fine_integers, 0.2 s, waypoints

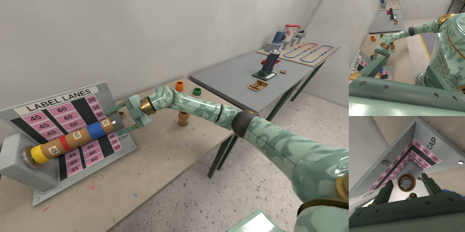R 556 42 117, 8 94 -34, -57 -23 -79, 76. L 329 170 366, 11 -85 -52, -98 0 -21, 110. Base. Camera 180 -33 449, 67 -29 -69, -40 -92 0
55640,4208,11728,-18201,6343,3334,7588,32946,16988,36594,15525,-17544,10913,11000,0,0,0

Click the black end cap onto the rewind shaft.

56347,2254,11407,-19626,5771,2405,7588,32937,17039,36588,15523,-17546,10918,11000,14,23,-2
